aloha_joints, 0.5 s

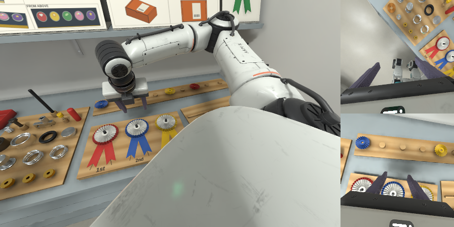R joints 110 49 -103 121 79 -92 107, 463 -251 78, 32 -23 -92, -60 -80 -1, 73. L joints 132 44 -99 103 -55 103 -102, 382 198 247, 0 -1 -100, 30 -95 0, 128. Torso joints 284. Base. Head -52 46. Camera 120 -63 414, 43 -55 -72, -78 -62 0
[2.309, 0.773, -1.723, 1.799, -0.965, 1.804, -1.774, 1.00, 1.913, 0.861, -1.803, 2.106, 1.383, -1.598, 1.868, 0.57, 0.284, 0.000, 0.000, 0.000, -0.902, 0.801]

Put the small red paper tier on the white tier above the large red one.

[2.310, 0.772, -1.723, 1.800, -0.965, 1.804, -1.773, 1.00, 1.935, 1.273, -1.809, 2.172, 1.315, -1.589, 1.533, 0.57, 0.284, 0.000, 0.000, 0.000, -0.901, 0.800]
